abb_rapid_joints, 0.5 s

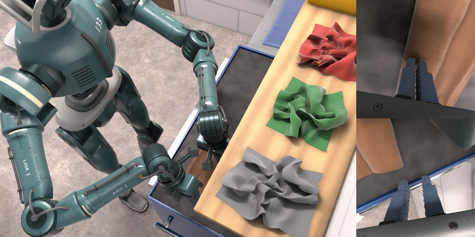R joints 71 44 -73 105 54 -82 -31, 547 -188 477, 47 -1 -88, 88 0 47, 19. L joints 70 1 -70 65 57 -94 -33, 544 -29 429, 13 0 -99, -99 0 -13, 4. Torso joints 498. Base. Camera 736 -403 1417, -34 39 -86, 86 49 -12
T_ROB_R: MoveAbsJ [71.2,43.8,-73.2,104.7,53.8,-82.4,-31.5], vmax, fine, tool0;
T_ROB_R: g_MoveTo 19.4;
T_ROB_L: MoveAbsJ [70.1,0.9,-70.1,64.7,56.8,-94.1,-32.6], vmax, fine, tool0;
T_ROB_L: g_MoveTo 3.9;
Set_torso [498.1];
Set_base [0.0,0.0,0.0];

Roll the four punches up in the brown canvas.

T_ROB_L: MoveAbsJ [70.1,-0.1,-70.4,61.3,56.0,-92.0,-34.5], vmax, fine, tool0;
T_ROB_L: g_MoveTo 6.9;
